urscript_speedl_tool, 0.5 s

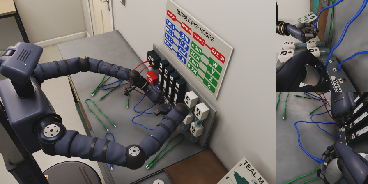R 143 1051 761, -14 95 -27, -9 26 96, 0, tips 18 36 106, 19 56 108, 7 45 62, -10 43 56, -22 41 51. L 136 1032 956, 64 71 29, -41 -1 91, 1, tips 16 -35 124, 16 -57 125, 7 -45 63, -10 -43 56, -22 -41 51. Base. Camera 1157, 0 71 71, 100 0 0

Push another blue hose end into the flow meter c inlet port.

speedl(in_tool([0.000, 0.000, 0.000, 0.00, 0.00, 0.00]), a=5) # right
rq_move(255) # right
set_thumb([0.000, 0.000, 0.000]) # right
set_index([0.000, 0.000, 0.000]) # right
set_middle([0.000, 0.000, 0.000]) # right
set_ring([0.000, 0.000, 0.000]) # right
set_little([0.000, 0.000, 0.000]) # right
speedl(in_tool([-0.008, 0.000, 0.007, 0.08, 0.16, 0.07]), a=5) # left
rq_move(255) # left
set_thumb([0.000, 0.000, 0.000]) # left
set_index([0.000, 0.000, 0.000]) # left
set_middle([0.000, 0.000, 0.000]) # left
set_ring([0.000, 0.000, 0.000]) # left
set_little([0.000, 0.000, 0.000]) # left
set_base([0.000, 0.000, 0.000])
